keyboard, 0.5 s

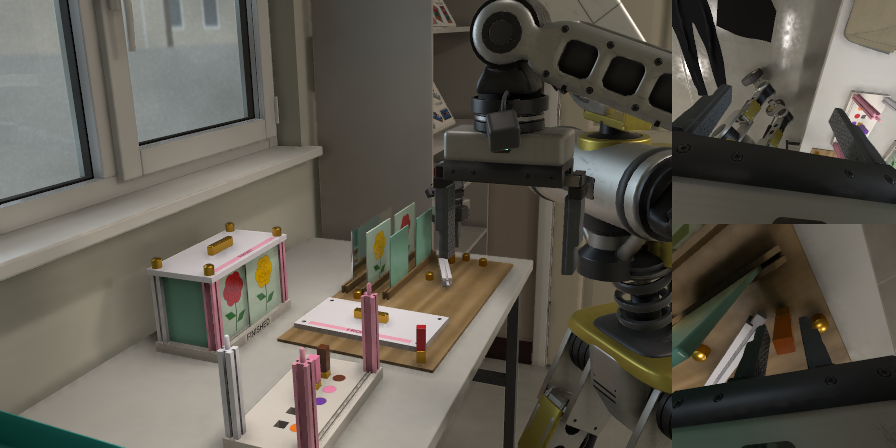R 289 565 1718, 0 100 0, 70 0 71, 34. L 157 213 617, 0 100 0, -86 0 51, 110. Base. Camera 626, -1 28 96, 100 4 0

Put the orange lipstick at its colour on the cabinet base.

R> r3 x34
